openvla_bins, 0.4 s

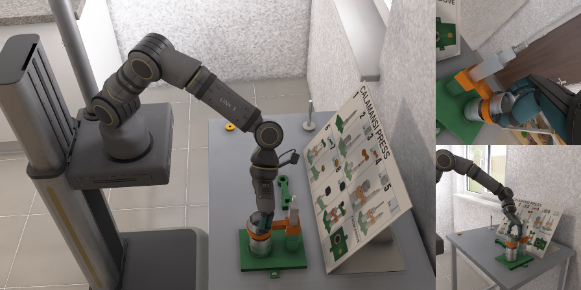R 104 181 1136, -12 68 72, 1 73 -69, 43, tips 12 11 104, 17 65 105, 4 67 106. Base. Camera 1896, -8 -70 -71

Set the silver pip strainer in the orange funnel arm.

128 124 123 128 127 127 154 127 118 129 128 135 129 128 133 129 128 128 128
